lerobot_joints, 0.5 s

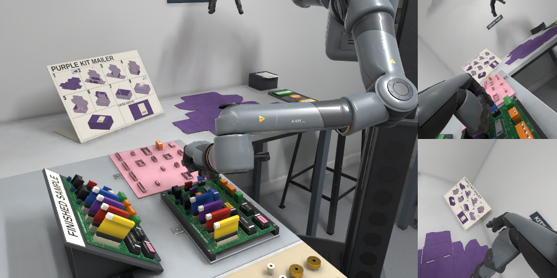R joints 49 74 -17 116 -110 93 -136, 506 -199 1238, 0 0 -100, 100 0 0, 96, tips 17 -13 122, 29 106 123, 6 107 125, -18 107 121. L joints -21 45 27 89 110 -73 -79, 394 495 907, 28 -30 -91, -66 63 -41, 0, tips 24 -44 81, 24 -53 126, 6 -44 75, -13 -40 67. Torso joints 754. Base. Camera 158 1225 1342, 26 -88 -41, -96 -28 0
{"right_j1.pos": 49.3, "right_j2.pos": 74.0, "right_j3.pos": -17.5, "right_j4.pos": 116.3, "right_j5.pos": -109.6, "right_j6.pos": 93.1, "right_j7.pos": -136.3, "right_grip.pos": 100, "right_thumb_x.pos": 16.8, "right_thumb_y.pos": -12.7, "right_thumb_z.pos": 121.9, "right_index_x.pos": 29.1, "right_index_y.pos": 106.0, "right_index_z.pos": 123.5, "right_middle_x.pos": 5.6, "right_middle_y.pos": 107.0, "right_middle_z.pos": 124.6, "right_ring_x.pos": -18.0, "right_ring_y.pos": 106.8, "right_ring_z.pos": 121.1, "left_j1.pos": -20.6, "left_j2.pos": 45.4, "left_j3.pos": 27.3, "left_j4.pos": 88.6, "left_j5.pos": 109.5, "left_j6.pos": -73.2, "left_j7.pos": -79.2, "left_grip.pos": 0, "left_thumb_x.pos": 23.6, "left_thumb_y.pos": -44.0, "left_thumb_z.pos": 80.8, "left_index_x.pos": 24.0, "left_index_y.pos": -52.9, "left_index_z.pos": 125.6, "left_middle_x.pos": 5.6, "left_middle_y.pos": -43.9, "left_middle_z.pos": 75.2, "left_ring_x.pos": -13.1, "left_ring_y.pos": -39.9, "left_ring_z.pos": 66.9, "t1.pos": 754.3, "forward.pos": 0.0, "left.pos": 0.0, "turn_left.pos": 0.0}

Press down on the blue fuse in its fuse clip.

{"right_j1.pos": 49.4, "right_j2.pos": 74.0, "right_j3.pos": -17.4, "right_j4.pos": 116.3, "right_j5.pos": -109.5, "right_j6.pos": 93.1, "right_j7.pos": -136.3, "right_grip.pos": 100, "right_thumb_x.pos": 16.8, "right_thumb_y.pos": -12.7, "right_thumb_z.pos": 121.9, "right_index_x.pos": 29.1, "right_index_y.pos": 105.9, "right_index_z.pos": 123.5, "right_middle_x.pos": 5.6, "right_middle_y.pos": 107.0, "right_middle_z.pos": 124.6, "right_ring_x.pos": -18.0, "right_ring_y.pos": 106.8, "right_ring_z.pos": 121.1, "left_j1.pos": -21.8, "left_j2.pos": 46.1, "left_j3.pos": 28.4, "left_j4.pos": 90.9, "left_j5.pos": 109.3, "left_j6.pos": -73.3, "left_j7.pos": -77.0, "left_grip.pos": 0, "left_thumb_x.pos": 23.5, "left_thumb_y.pos": -44.1, "left_thumb_z.pos": 80.8, "left_index_x.pos": 22.8, "left_index_y.pos": -39.9, "left_index_z.pos": 121.0, "left_middle_x.pos": 5.6, "left_middle_y.pos": -44.2, "left_middle_z.pos": 75.4, "left_ring_x.pos": -13.0, "left_ring_y.pos": -39.2, "left_ring_z.pos": 67.6, "t1.pos": 754.0, "forward.pos": 0.0, "left.pos": 0.0, "turn_left.pos": 0.1}
